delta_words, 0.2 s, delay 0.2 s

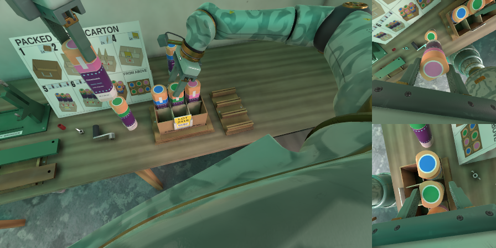R -40 418 379, -42 90 -15, -26 4 97, 61. L -221 212 291, -1 100 -1, 85 0 -52, 53. Base. Camera 584, 0 88 48, 100 0 0

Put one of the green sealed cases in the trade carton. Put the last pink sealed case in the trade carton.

R right 5 up 43 away 37 cw 5 tipright 2 L right 95 down 16 away 11 tipaway 0 close 4 B500500500
